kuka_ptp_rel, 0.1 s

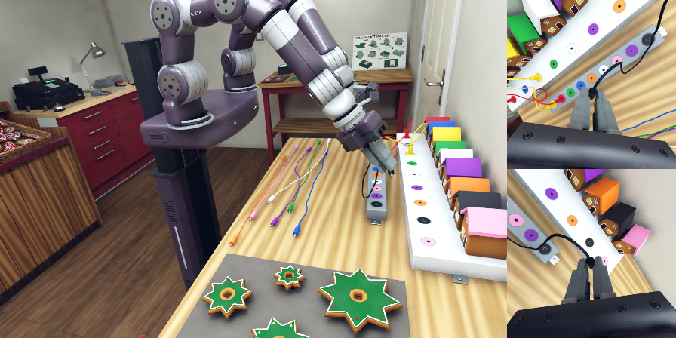R joints 4 6 67 68 70 3 42, 569 -215 1028, 60 0 -80, 72 -43 54, 12. L joints -32 32 24 86 141 -27 19, 512 -15 1027, 38 9 -92, -66 -67 -34, 12. Torso joints 805. Base. Camera 543 -915 1359, -36 83 -43, 93 34 -11

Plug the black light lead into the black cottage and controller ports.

R: PTP_REL {A1 1.68, A2 4.16, A3 -2.53, A4 -2.69, A5 0.05, A6 4.44, A7 0.97}
R: GRIP(0.4)
L: PTP_REL {A1 -1.27, A2 0.54, A3 1.28, A4 -2.28, A5 -1.99, A6 1.60, A7 5.99}
L: GRIP(0.2)
